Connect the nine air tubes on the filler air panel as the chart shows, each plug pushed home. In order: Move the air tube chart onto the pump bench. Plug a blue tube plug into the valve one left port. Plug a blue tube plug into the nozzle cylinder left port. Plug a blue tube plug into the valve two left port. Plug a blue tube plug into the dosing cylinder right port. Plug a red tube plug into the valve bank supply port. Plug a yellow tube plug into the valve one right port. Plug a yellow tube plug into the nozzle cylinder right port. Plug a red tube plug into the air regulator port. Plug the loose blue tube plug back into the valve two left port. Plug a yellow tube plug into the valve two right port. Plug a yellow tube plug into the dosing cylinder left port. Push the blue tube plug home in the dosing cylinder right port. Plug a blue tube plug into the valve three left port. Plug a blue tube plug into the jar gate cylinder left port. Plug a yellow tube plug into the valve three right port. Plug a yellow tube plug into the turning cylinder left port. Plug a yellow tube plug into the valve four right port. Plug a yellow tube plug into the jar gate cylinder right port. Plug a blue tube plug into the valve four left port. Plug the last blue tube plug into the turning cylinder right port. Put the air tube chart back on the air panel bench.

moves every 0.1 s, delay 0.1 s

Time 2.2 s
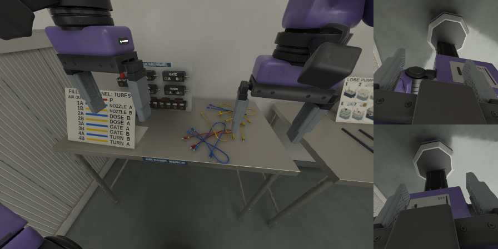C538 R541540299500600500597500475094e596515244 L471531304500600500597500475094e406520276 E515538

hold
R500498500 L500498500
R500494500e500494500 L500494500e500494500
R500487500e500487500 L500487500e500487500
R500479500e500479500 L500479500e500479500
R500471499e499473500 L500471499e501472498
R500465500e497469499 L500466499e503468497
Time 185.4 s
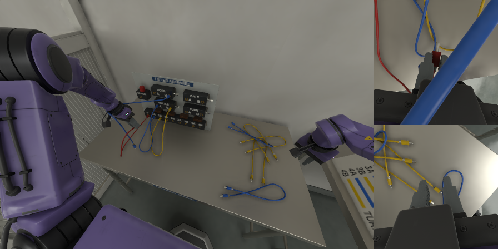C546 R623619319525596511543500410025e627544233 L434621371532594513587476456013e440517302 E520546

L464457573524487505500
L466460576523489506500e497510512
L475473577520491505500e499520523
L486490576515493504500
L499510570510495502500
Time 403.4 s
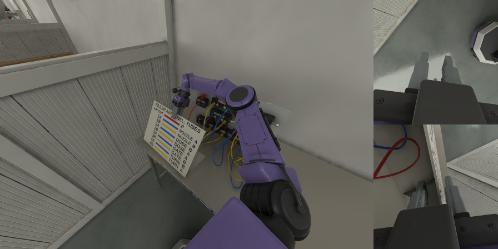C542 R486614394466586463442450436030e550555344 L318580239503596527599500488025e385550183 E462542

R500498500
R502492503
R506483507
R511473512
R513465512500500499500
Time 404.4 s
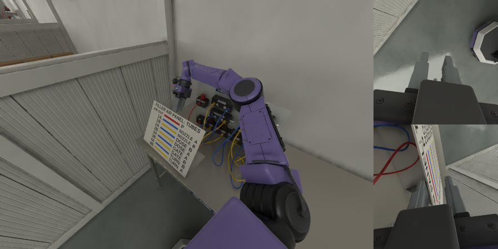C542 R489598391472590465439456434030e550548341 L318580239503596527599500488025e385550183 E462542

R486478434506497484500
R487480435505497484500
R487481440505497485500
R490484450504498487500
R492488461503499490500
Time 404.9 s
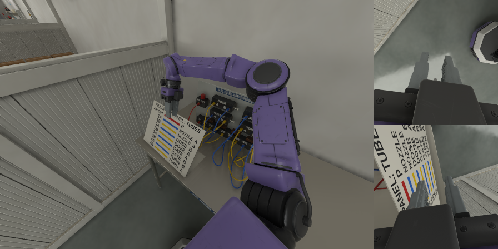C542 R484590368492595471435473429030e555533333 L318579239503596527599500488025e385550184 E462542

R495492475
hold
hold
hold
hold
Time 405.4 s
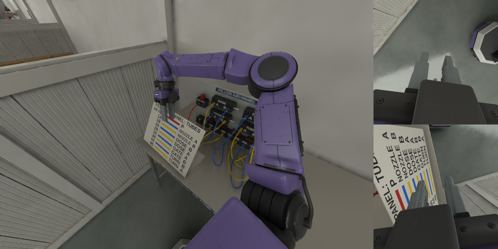C542 R482587360499596473434479428030e554529330 L318579239503596527599500488025e385550184 E462542

hold
hold
hold
hold
hold
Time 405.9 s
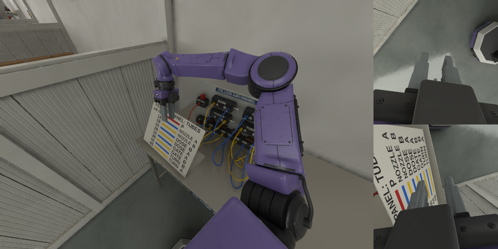C542 R482587360499596473434479428030e554529330 L318579239503596527599500488025e386550184 E462542

hold
hold
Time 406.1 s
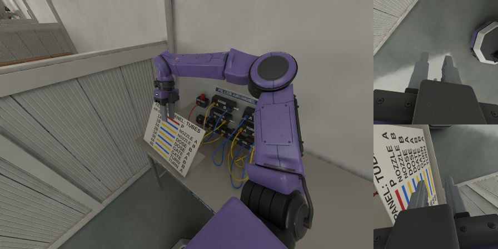C542 R482587360499596473434479428030e554529330 L318579239503596527599500488025e385550183 E462542

R500500500
done
